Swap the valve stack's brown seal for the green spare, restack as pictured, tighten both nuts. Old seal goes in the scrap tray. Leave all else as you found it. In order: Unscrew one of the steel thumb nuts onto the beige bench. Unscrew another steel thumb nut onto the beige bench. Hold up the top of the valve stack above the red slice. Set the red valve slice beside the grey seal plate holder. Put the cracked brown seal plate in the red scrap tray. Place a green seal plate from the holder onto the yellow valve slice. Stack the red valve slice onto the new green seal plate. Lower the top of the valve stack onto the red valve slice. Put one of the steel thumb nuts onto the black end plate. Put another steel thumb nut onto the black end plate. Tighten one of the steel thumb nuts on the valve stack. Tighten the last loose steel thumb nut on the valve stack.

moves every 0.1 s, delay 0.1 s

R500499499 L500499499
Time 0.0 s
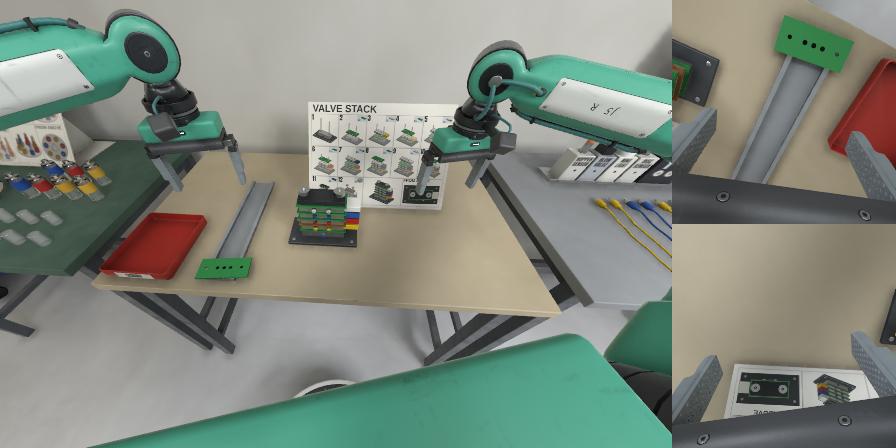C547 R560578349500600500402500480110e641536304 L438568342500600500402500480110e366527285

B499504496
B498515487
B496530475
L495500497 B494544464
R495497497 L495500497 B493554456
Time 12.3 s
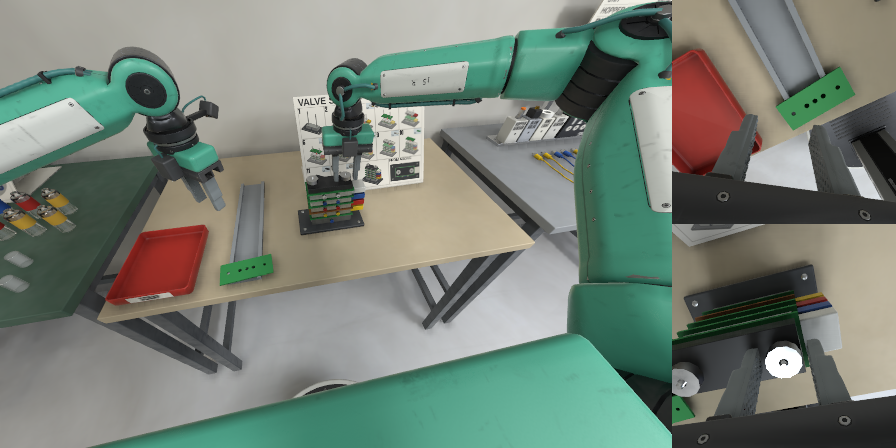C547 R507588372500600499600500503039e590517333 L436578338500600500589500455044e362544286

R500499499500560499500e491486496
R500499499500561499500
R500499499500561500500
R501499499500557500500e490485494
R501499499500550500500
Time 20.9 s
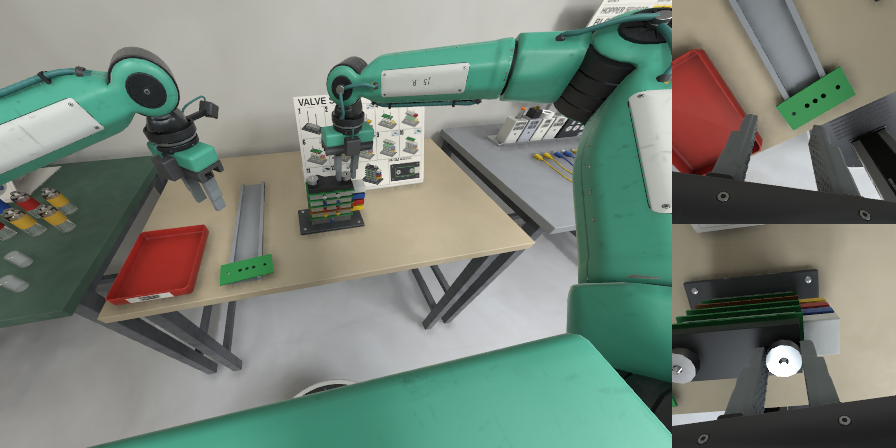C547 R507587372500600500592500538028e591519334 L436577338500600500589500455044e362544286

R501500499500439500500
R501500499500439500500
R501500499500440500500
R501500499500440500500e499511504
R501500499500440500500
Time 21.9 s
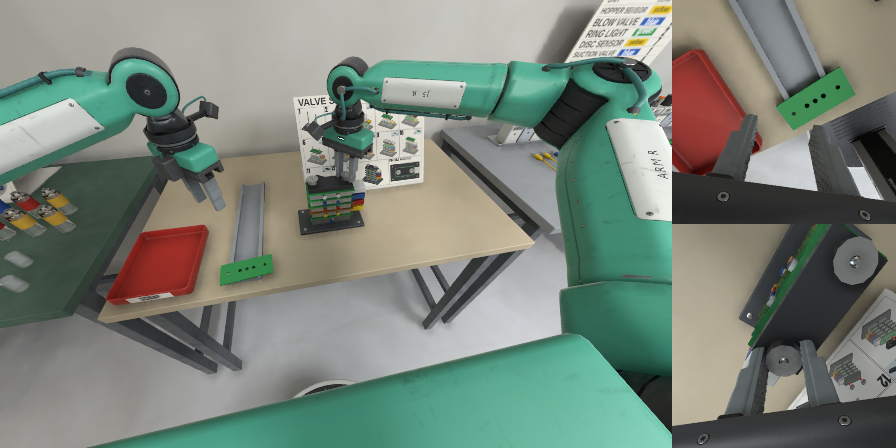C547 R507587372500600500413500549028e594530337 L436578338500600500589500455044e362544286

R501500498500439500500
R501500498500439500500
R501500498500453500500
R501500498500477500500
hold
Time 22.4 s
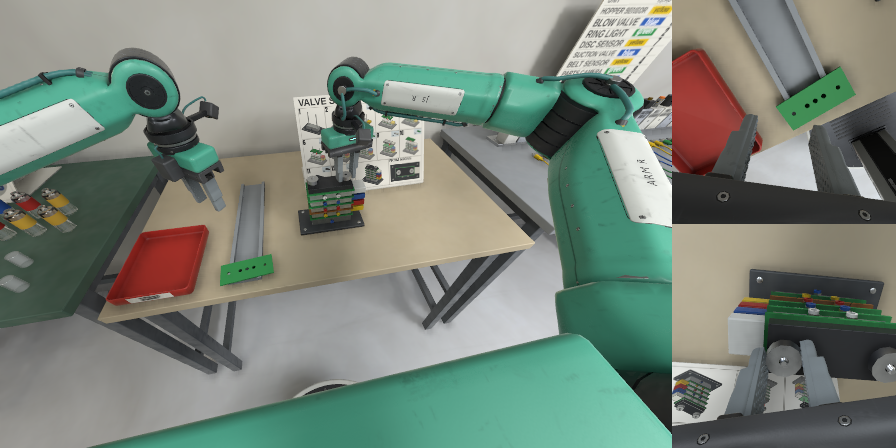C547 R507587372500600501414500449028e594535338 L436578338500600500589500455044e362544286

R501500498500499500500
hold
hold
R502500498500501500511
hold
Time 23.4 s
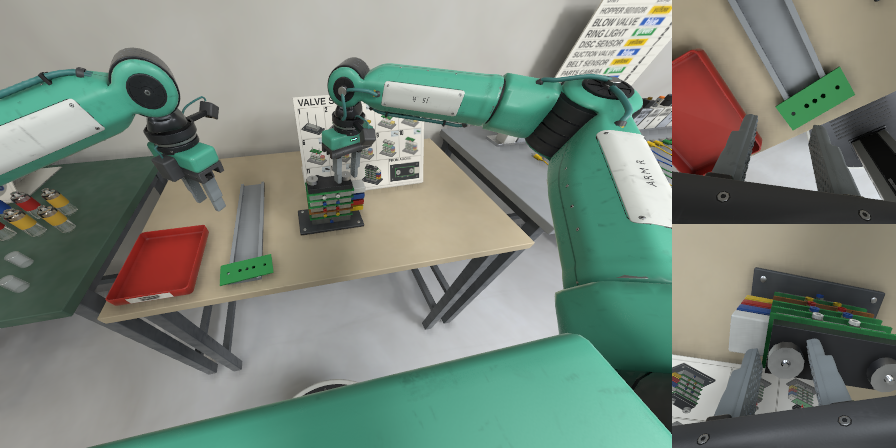C547 R507587372500600500413500451039e594535338 L436578338500600500589500455044e362544286

R500499499500560500500e497492499
R501499499500560500500
R501499499500561500500
R500499499500561500500e498491498
R500499499500560500500
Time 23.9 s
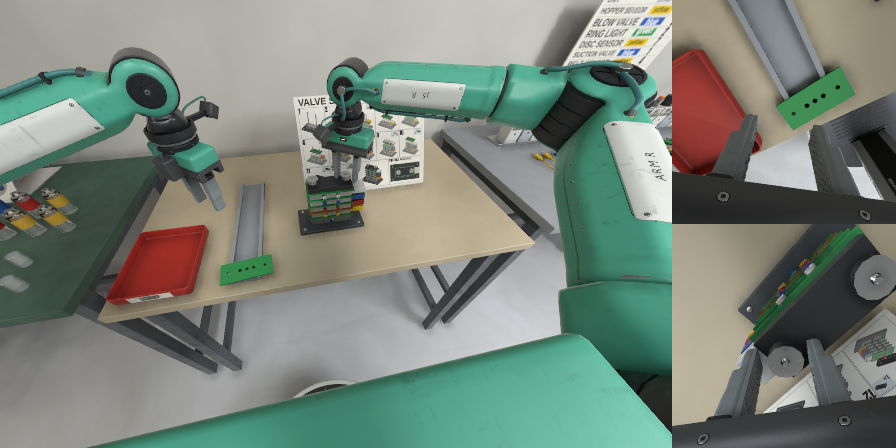C547 R507587372500600500415500552039e594531337 L436578338500600500589500455044e362544286

R500498499500560500500
R501499499501560500500
R501499499501560500500e497488497
R500499499500560500500
R500498499500560500500
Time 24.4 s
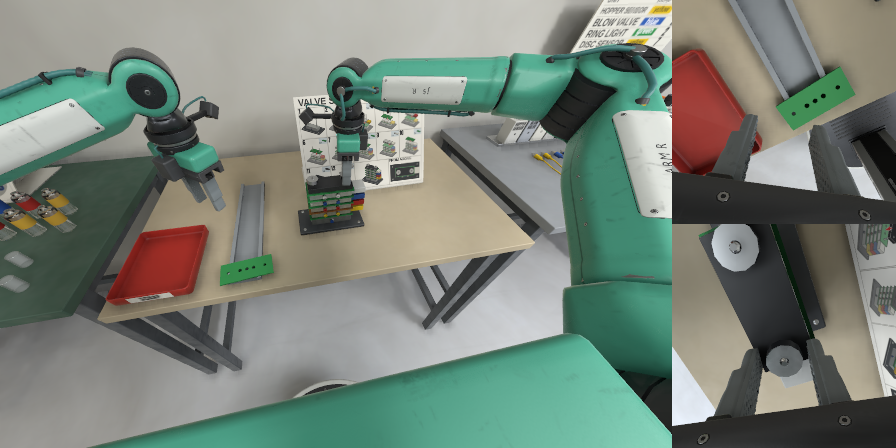C547 R507587372500600500509500600039e593525336 L436578338500600500589500455044e362544286

R500499499500561500500
R500499499500561500500e495488497
R500499499500560500500
R500498499501560500500
R501499499500560500500e494487496
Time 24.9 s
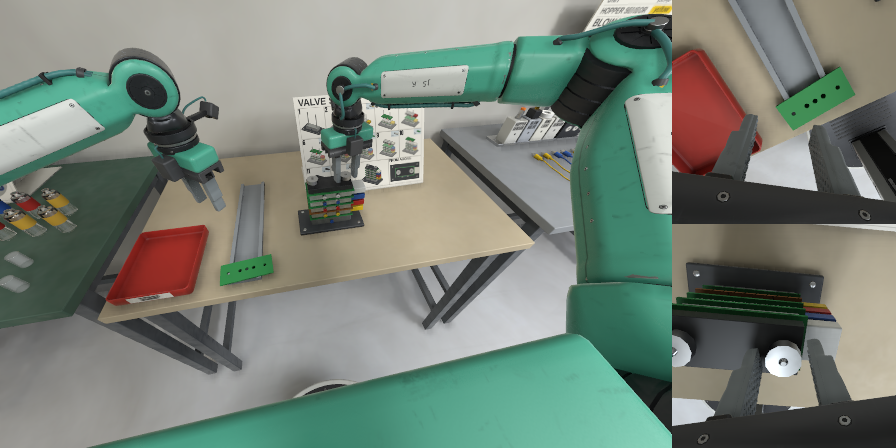C547 R507587372500600499593500536039e591519334 L436578338500600500589500455044e362544286

R501499499500560500500
R500499499500560500500
R500499499500560500500
R500499499500561500500e490485495
R500499499500557500500
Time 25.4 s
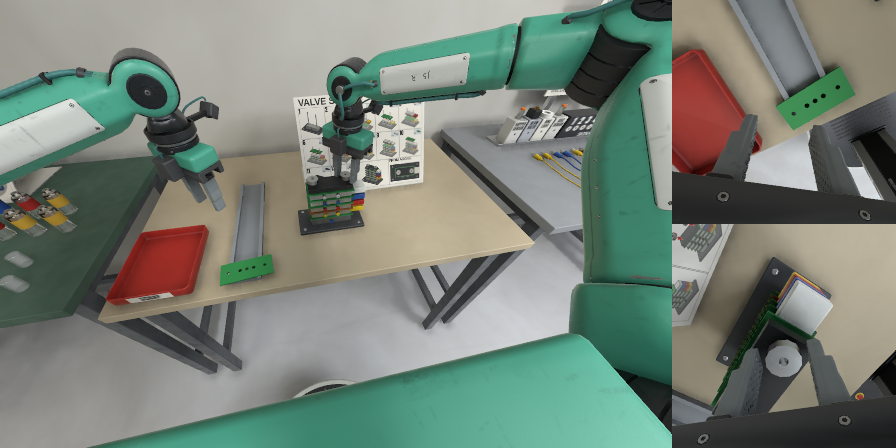C547 R507587372500600500573500432039e589512331 L436578338500600500589500455044e362544286

R500498499500551500500
R501498499500540500500
R501499499500526500500
R501499499500515500461
hold
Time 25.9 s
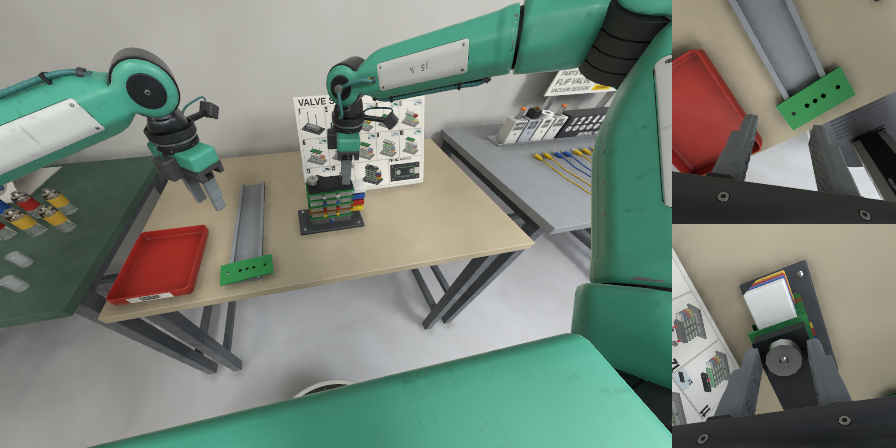C547 R507587372500600500499500400039e585505328 L436578338500600500589500455044e362544286

hold
hold
R500499499500486500500
R500500499500463500500e502511506
R500500499500446500500
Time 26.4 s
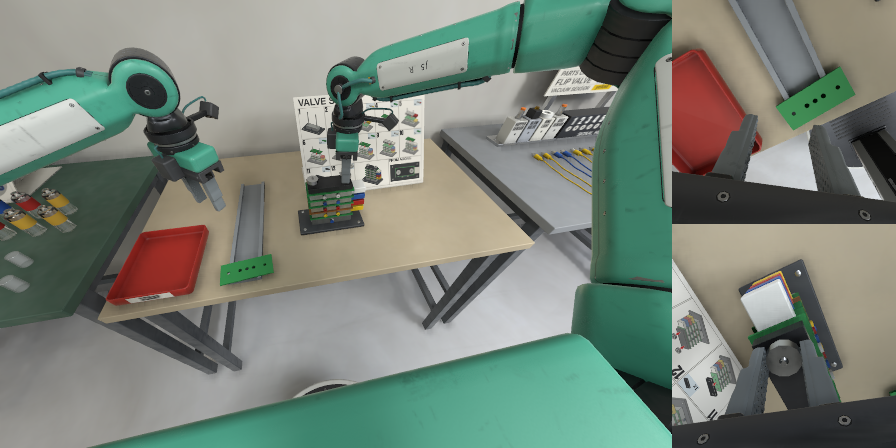C547 R507587372500600500501500400027e585505329 L436578338500600500589500455044e362544286

R501500499500440500500
R501500499500440500500
R501500499500439500500
R501500499500439500500e503515507
R501500499500438500500
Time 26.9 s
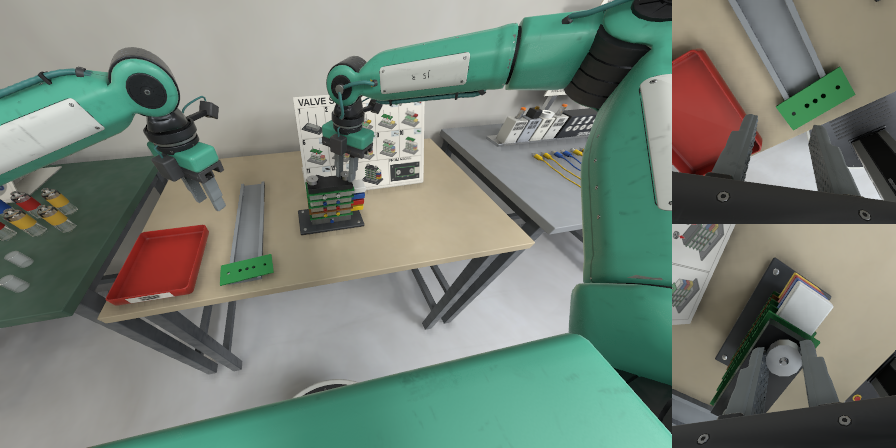C547 R507587372500600500587500451027e589513332 L436578338500600500589500455044e362544286

R501500499500439500500
R501500499500440500500
R501500499500440500500e501514505
R501500499500440500500
R501500499500439500500
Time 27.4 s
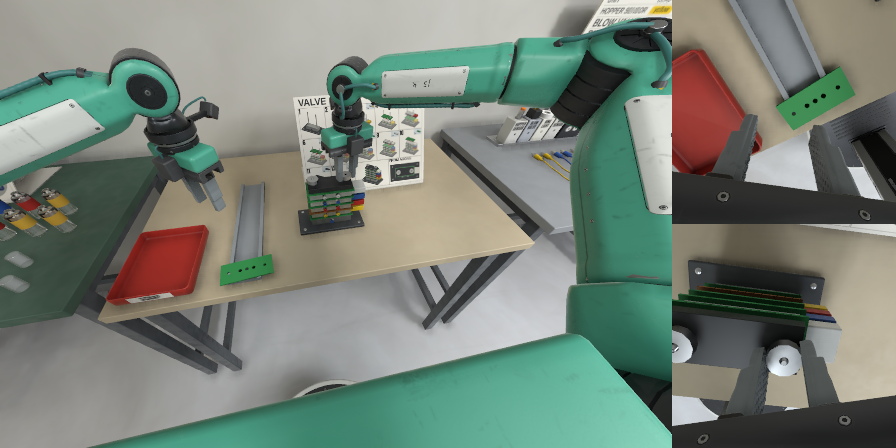C547 R507587372500600500582500558027e592520334 L436578338500600500589500455044e362544286

R501500499500439500500e500512505
R501500499500439500500
R501500499500440500500
R501500499500440500500
R501500499500439500500e500510503
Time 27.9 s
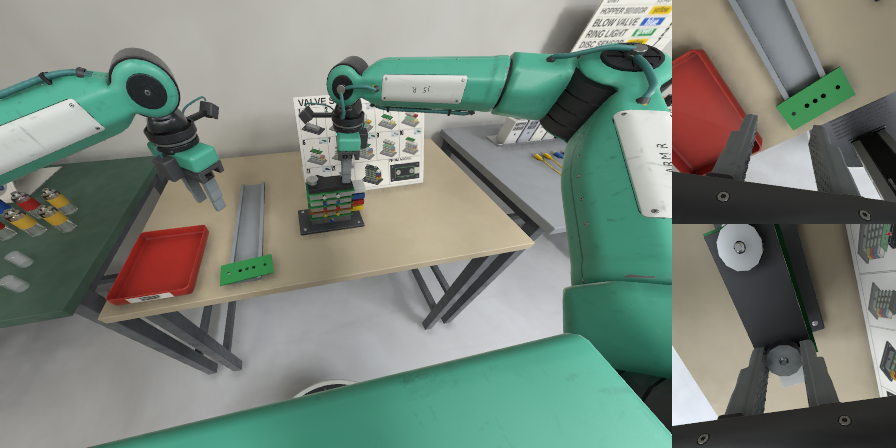C547 R507587372500600500484500599027e593527336 L436578338500600500589500455044e362544286

R501500499500440500500
R501500499500440500500
R501500499500439500500e500510503
R501500499500439500500
R501500499500440500500
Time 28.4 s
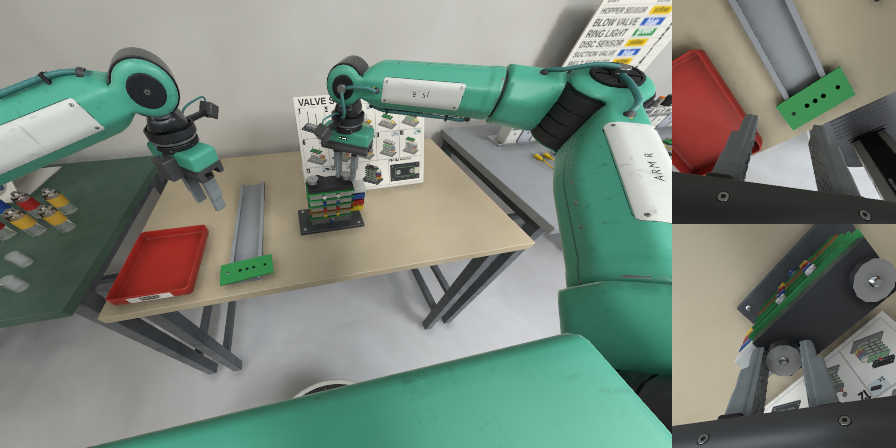C547 R507586372500600500404500529027e594532338 L436578338500600500589500455044e362544286

R501500499500440500500e500509502
R501500499500453500500
R501500499500476500500
hold
hold
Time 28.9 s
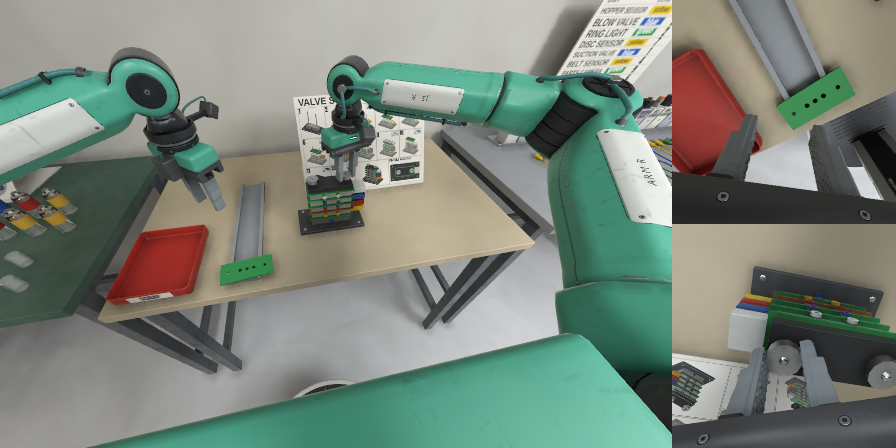C547 R507586372500600500417500445027e594535338 L436578338500600500589500455044e362544286

R501500499500500500512
hold
hold
hold
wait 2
R501499498500504500500
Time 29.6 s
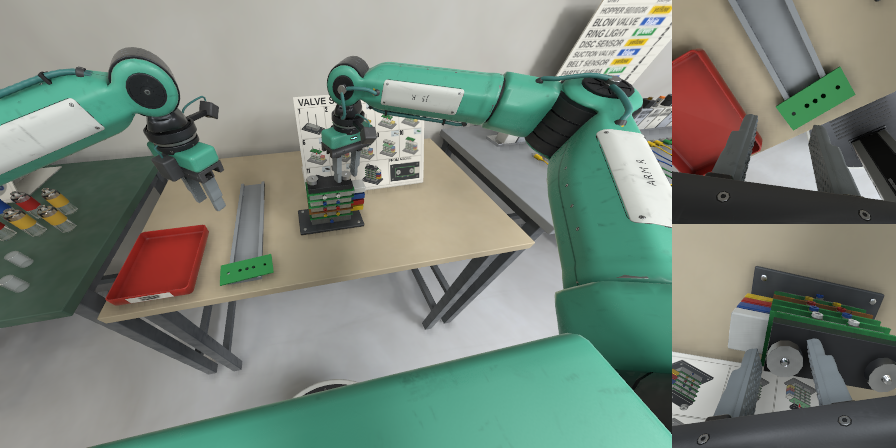C547 R507587372500600500417500444039e594535338 L436578338500600500589500455044e362544286

R500499498500525500500
R500499499500547500500e498493499
R500499499500558500500
R500498499500561500500
R500499499500561500500
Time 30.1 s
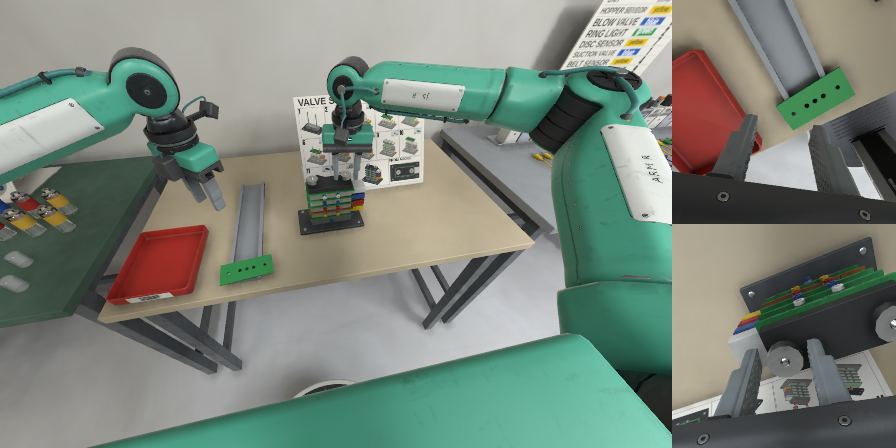C547 R507587372500600500401500510039e594533338 L436578338500600500589500455044e362544286

R501499499500560500500e498491498
R501499499501560500500
R500498499501560500500
R500499499500560500500e497490498
R500499499500561500500
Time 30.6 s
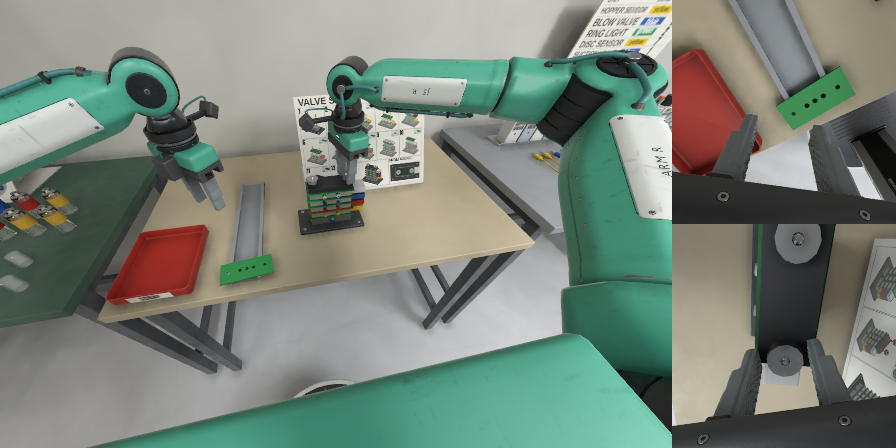C547 R507586372500600500465500594039e593528337 L436577338500600500589500455044e362544286

R501499499500561500500
R501499499500560500500
R500499500501560500500e496489497
R500499499501560500500
R500498498500560500500
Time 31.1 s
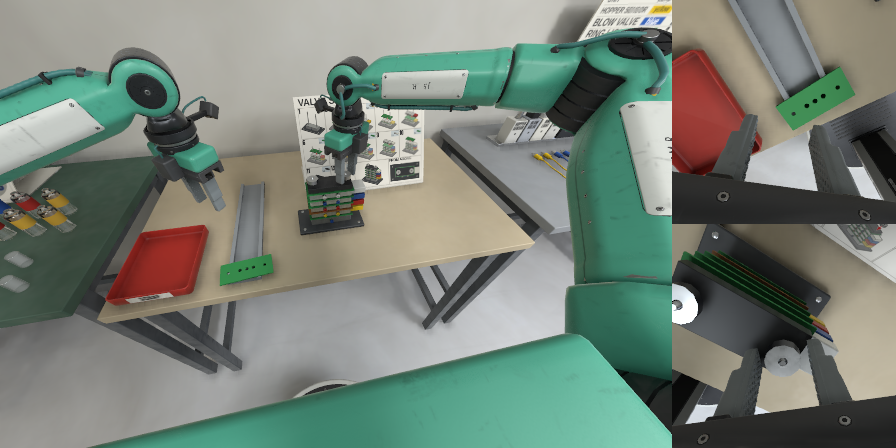C547 R507587372500600500569500573039e592522335 L436578338500600500589500455044e362544286

R500499499500561500500e494488497
R500499499500560500500
R500498499500560500500
R501499499500561500500e493486496
R501499500500560500500
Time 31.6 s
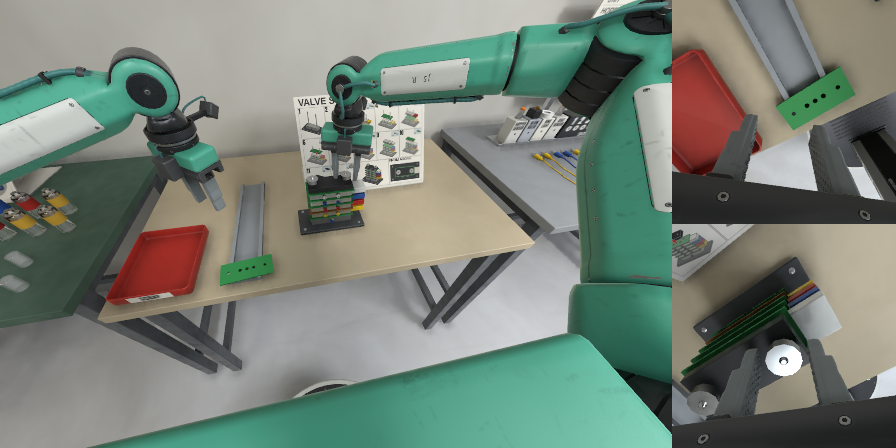C547 R507587372500600500595500470039e590516333 L436578338500600500589500455044e362544286

R500499499500560500500
R500499499500559500500
R500499499500554500500e490485494
R500499499500546500500
R500498499500533500500
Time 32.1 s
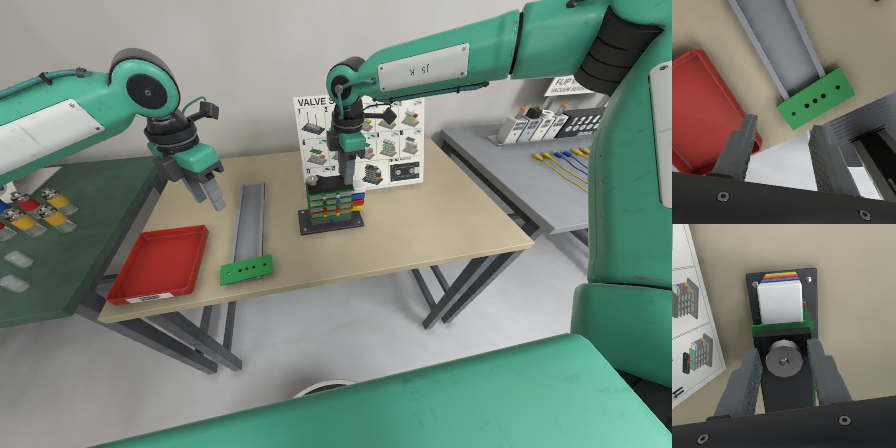C547 R507587372500600500521500402039e587507330 L436578338500600500589500455044e362544286

R501499499500521500461
R501499499500510500500
hold
R500499499
R500499499500495500500
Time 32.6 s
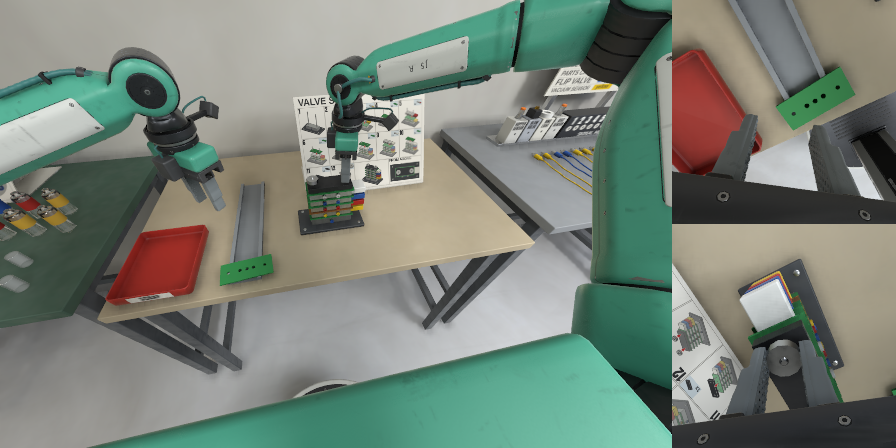C547 R507587372500600500494500400026e585504328 L436578338500600500589500455044e362544286

R500499499500475500500
R500499499500453500500
R501499499500442500500
R501499499500439500500
R501499499500440500500e505516507
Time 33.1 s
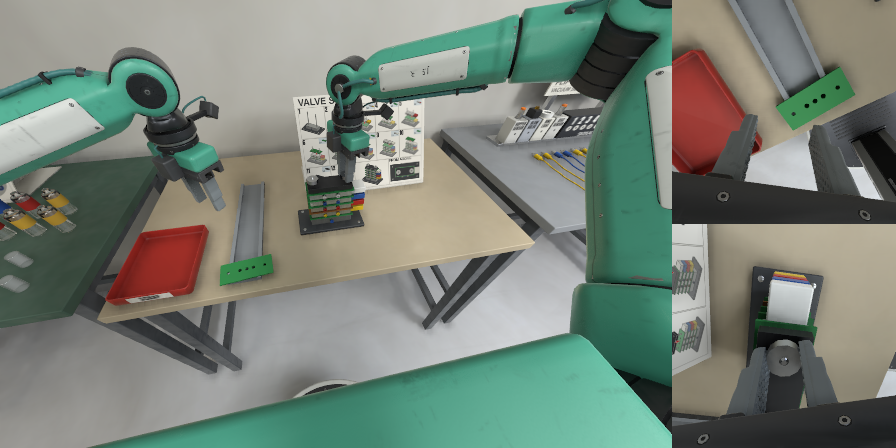C547 R507587372500600500559500419026e588509330 L436578338500600500589500455044e362544286

R501499499500440500500
R501499499500440500500
R501499499500440500500e503515506
R501499499500439500500
R501499499500439500500
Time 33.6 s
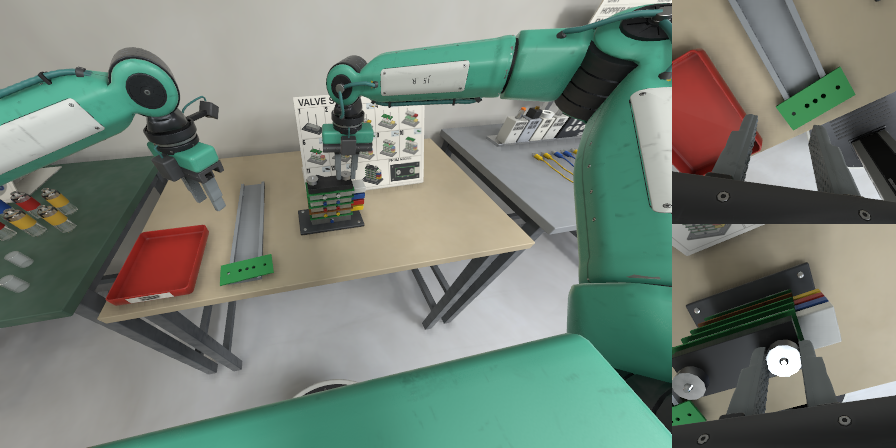C547 R507586372500600500599500517026e591517333 L436578338500600500589500455044e362544286

R501499499500440500500e502513505
R501499499500440500500
R501499499500440500500
R501499499500440500500e500511504
R501499499500439500500
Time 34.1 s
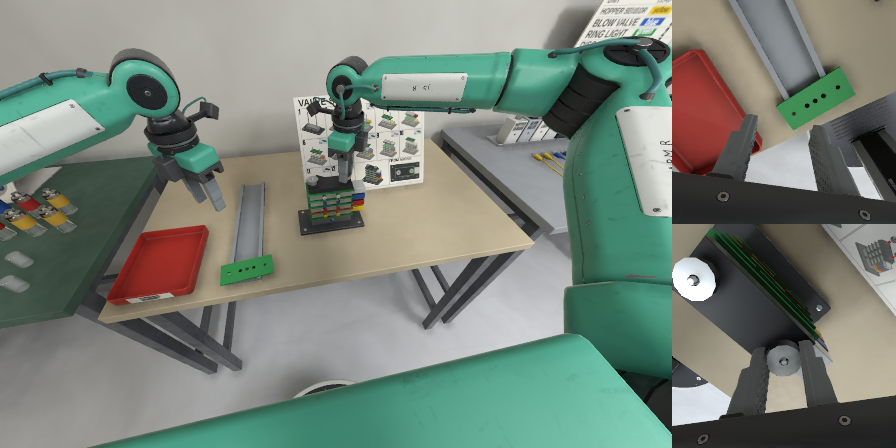C547 R507587372500600500528500596026e592524336 L436578338500600500589500455044e362544286

R501498499500439500500
R501498499499440500500e500510503
R501497499499439500500
R501497499500439500500
R501497499500439500500
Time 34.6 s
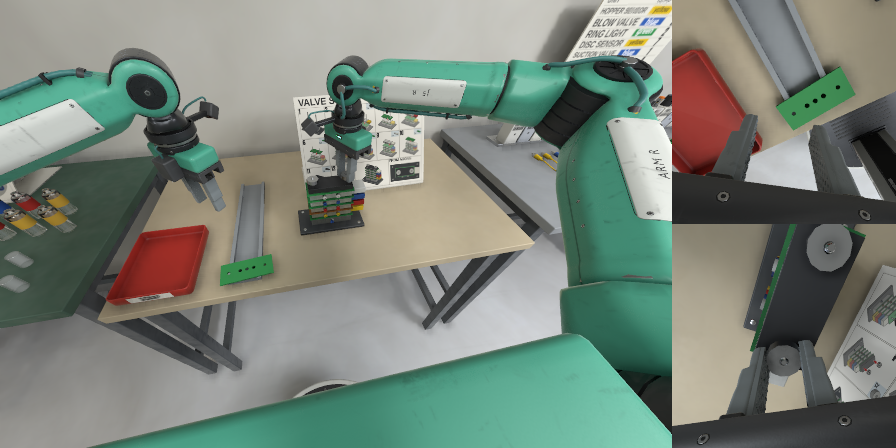C547 R507586372500600500426500567026e593529337 L436578338500600500589500455044e362544286

R501498498499439500500e499507502
R501499498500440500500
R501499498500440500500
R501499499500444500500
R501499499500464500500
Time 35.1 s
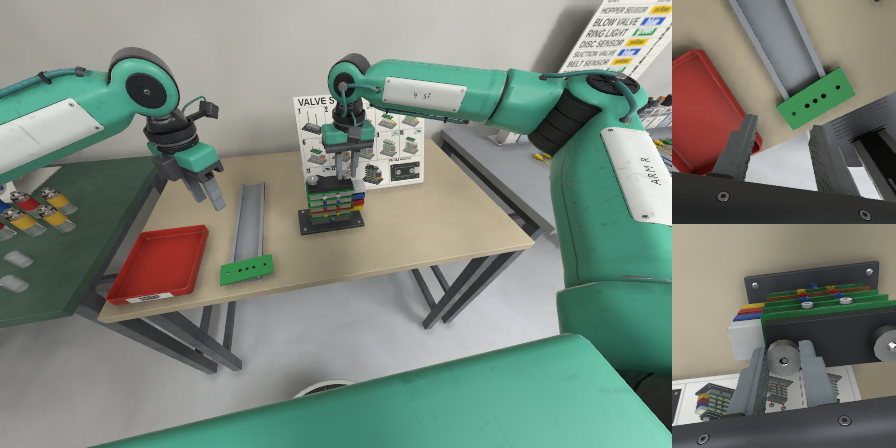C547 R507585372500600500407500464026e594534338 L436578338500600500589500455044e362544286

hold
R501500498500498499500
hold
R501498499500500500500 L502499499
R501493499 L507499502
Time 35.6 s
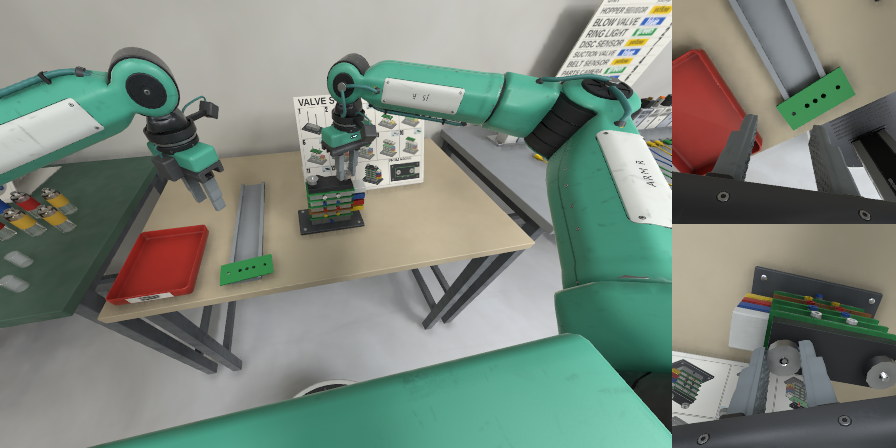C547 R507585372500600500417500445026e594535338 L436578338500600500589500455044e362544286

R501487498 L515499507
R503481497500501500500e499489498 L528498515
R507479493500502500500 L539498521
R517485483500505500500 L546498525
R526497473500509500500 L547499526e542494533
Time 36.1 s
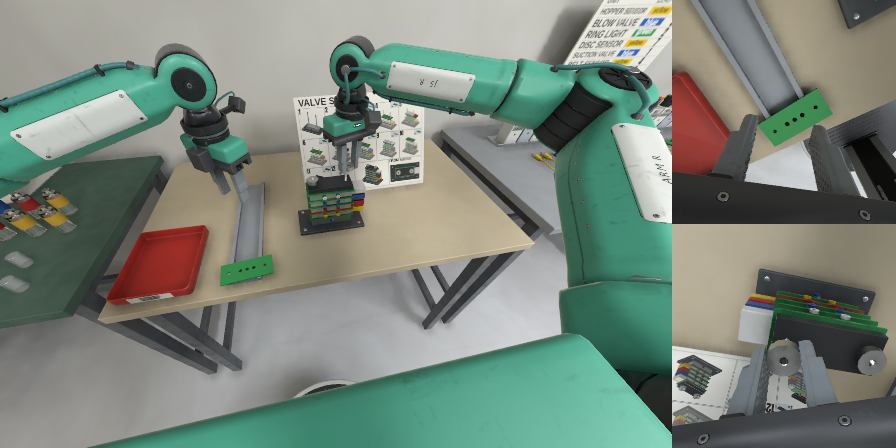C547 R509578370500600500416500446026e595532337 L449578346500600499589500455044e371543295

R532506469500511500500 L548498527e545493531
R534514468499511500500 L548497526e546494528
R532525471499511500500 L547498526
R528534477500510500500 L543498525
R524542483500509500500e524517488 L537499521
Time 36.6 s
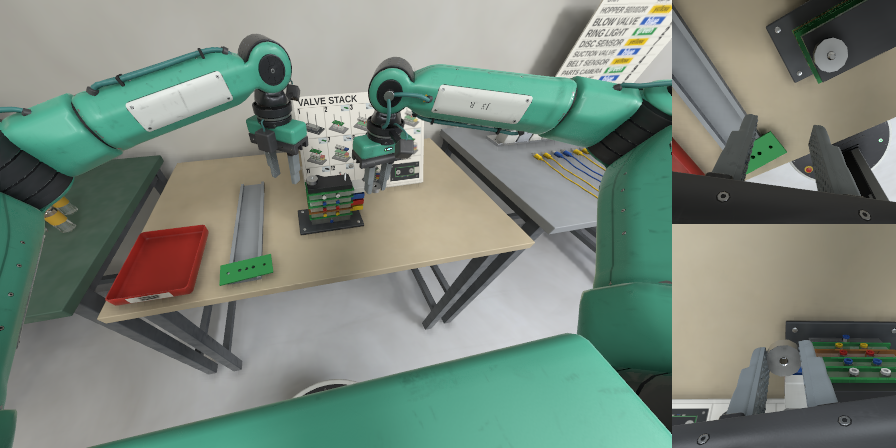C547 R525586355500600500407500464026e612535329 L474577360500600499589500455044e394539311

R521546487500508499500 L529499516501499500500
R520548489500508499500 L519498511
R519548489500507500500 L510498506
R516543490500506500500 L504499502
R511535493500504500500
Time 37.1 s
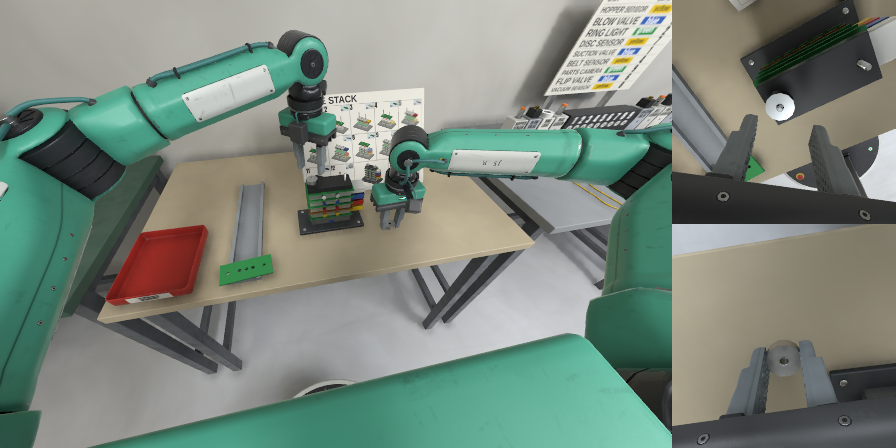C547 R536611349500600500403500477026e624546323 L485576367499600499590500456044e410539317

R506525496500503500500
R502517498
R500510499e497501502 L499499499
R500505499
hold
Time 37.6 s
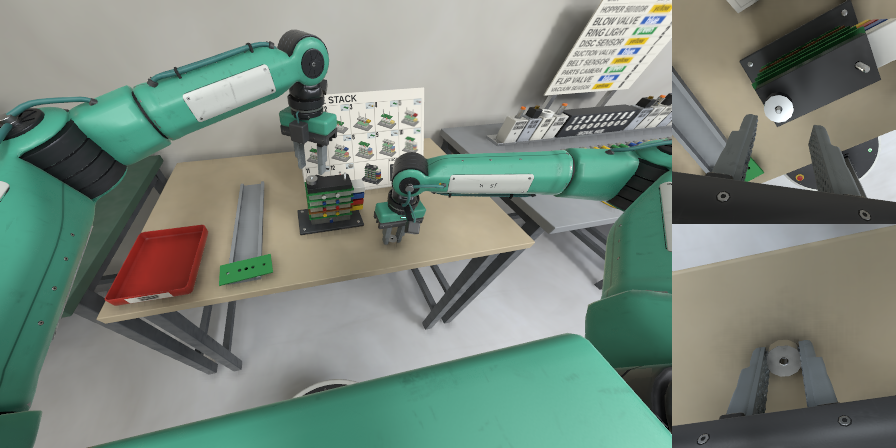C547 R539622348500600500402500481026e626551322 L486576368500600500590500456044e410538317

R500501499
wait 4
L498499499
hold
hold
hold
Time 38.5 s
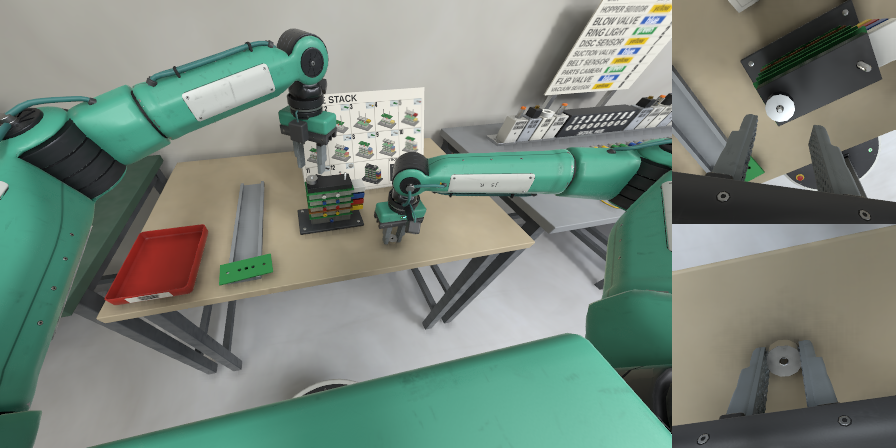C547 R539622348500600500402500481026e627550322 L485576368500600500590500456044e410539317

R499501499500500500520 L499504500500503500500
L498509502500506500500e500503501
L498515503500508500500
R499497499 L497517502500508500500
R500490498 L498517501500506499500
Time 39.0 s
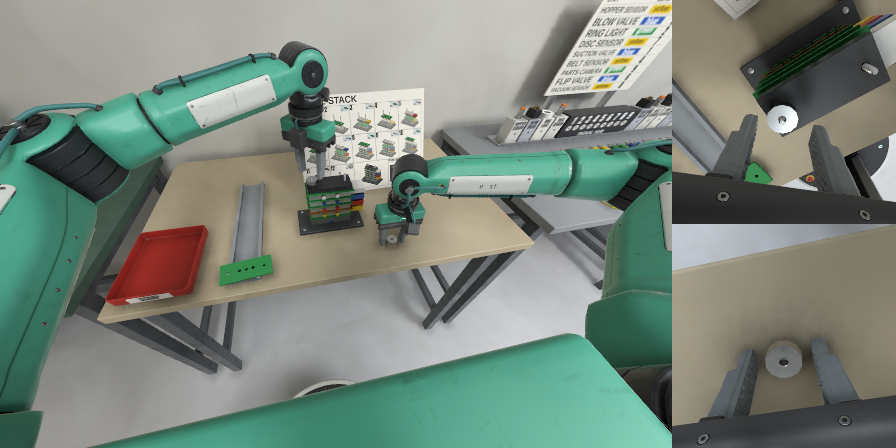C547 R539623348500600500402500481046e626551322 L485581369499600500585500448044e410540317

R501481499 L499513500
R505470499500504500500 L499509498
R512462500500509499500 L499505498500500500460
R521458502500515500500 L500502499501500500460
R527459503500521500526 L500500499501500500460
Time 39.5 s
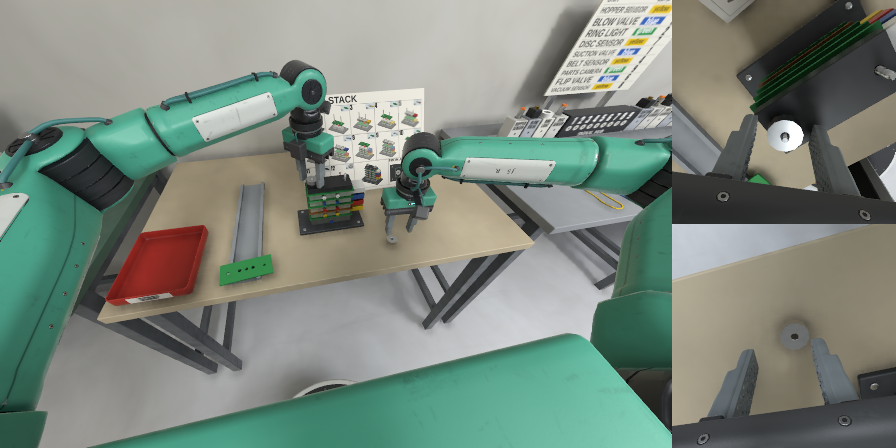C547 R542609348500600500401500490046e629547319 L485587369500600500583500445034e409545317

R528462505500528500500 L499499499500500500472
R526465508500534499500 L499499499500496500500
R524467511500540499500e508489488 L499499499500475500500
R521469513500545500500e505489491 L499499499500453500500e502496500
R519470514500548500500e503492494 L499499499500442500500
